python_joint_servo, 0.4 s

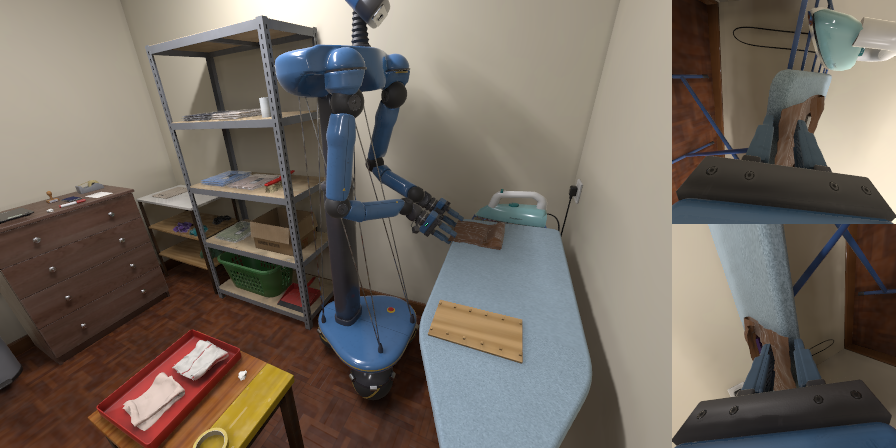R joints -55 -17 100 -58 -56 -13, 410 -12 888, 86 2 -50, -50 -2 -86, 30. L joints -27 -31 108 -53 -32 -27, 407 154 888, 87 3 -49, 49 1 87, 30. Torso joints 770. Base. Camera 617 -1171 1476, -50 76 -41, 85 52 -8
right.servo_j([-0.967, -0.291, 1.739, -1.011, -0.972, -0.234])
right.gripper.move(0.030)
left.servo_j([-0.467, -0.536, 1.889, -0.917, -0.550, -0.476])
left.gripper.move(0.030)
torso.move(0.770)
base.move(0.000, 0.000, 0.000)

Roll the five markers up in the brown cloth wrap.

right.servo_j([-0.966, -0.290, 1.738, -1.011, -0.971, -0.234])
right.gripper.move(0.020)
left.servo_j([-0.468, -0.536, 1.890, -0.916, -0.551, -0.477])
left.gripper.move(0.022)
